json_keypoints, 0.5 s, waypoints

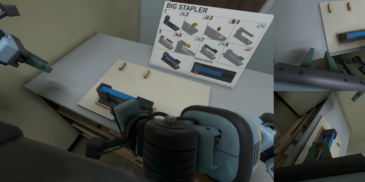R 345 121 918, 41 63 -65, 48 45 75, 16. L 429 404 974, 39 -23 -89, -52 -85 0, 33. Base. Head 16 51. Camera 210 21 1232, 60 17 -78, 27 -96 0
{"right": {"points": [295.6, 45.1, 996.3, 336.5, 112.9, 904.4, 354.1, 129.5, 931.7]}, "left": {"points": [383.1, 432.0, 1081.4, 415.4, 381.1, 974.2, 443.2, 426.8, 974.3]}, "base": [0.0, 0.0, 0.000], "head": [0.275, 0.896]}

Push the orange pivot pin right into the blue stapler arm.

{"right": {"points": [279.7, 150.8, 956.8, 348.0, 211.6, 877.8, 351.7, 229.6, 900.2]}, "left": {"points": [382.7, 432.0, 1081.5, 415.1, 381.0, 974.5, 442.9, 426.7, 974.5]}}
